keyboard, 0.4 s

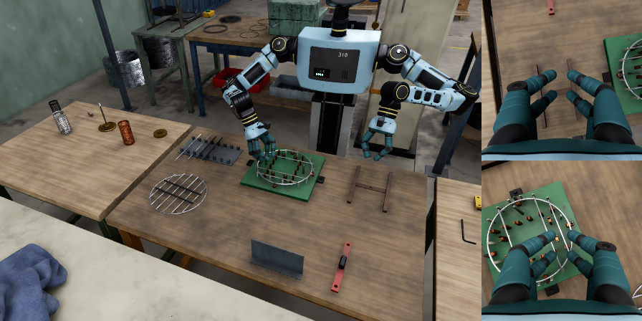R 55 756 990, 38 84 -40, -72 -1 -70, 15, tips 19 -16 131, 19 16 131, -19 16 131, -19 -16 131. L 412 706 902, -30 85 -43, -82 0 57, 14, tips 19 15 131, 19 -15 131, -19 -15 131, -19 15 131. Base. Camera 871, -3 61 79, 100 6 0

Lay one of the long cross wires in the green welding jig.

R> a50 w39 e16 L> x1
